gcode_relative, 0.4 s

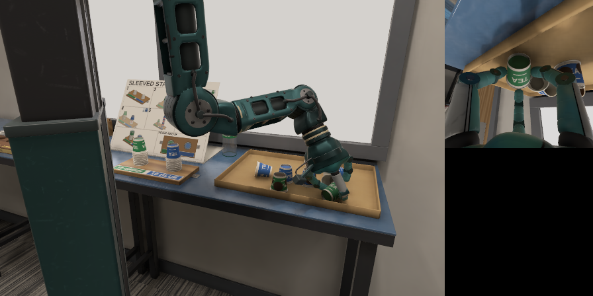R 461 -11 39, 53 11 -84, 23 93 27, 49, tips 0 -33 152, 28 16 152, -28 16 152. Base. Camera -27 -532 356, 31 90 -31, 94 -33 -1

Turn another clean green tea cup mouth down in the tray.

G91 G1 X8.9 Y-6.6 Z7.5 A-2.6 B11.4 C9.6 S29.2
M100 (thumb) 0.0 2.3 -1.7
M100 (index) -4.1 -2.6 -2.7
M100 (middle) 4.2 -2.2 -2.0
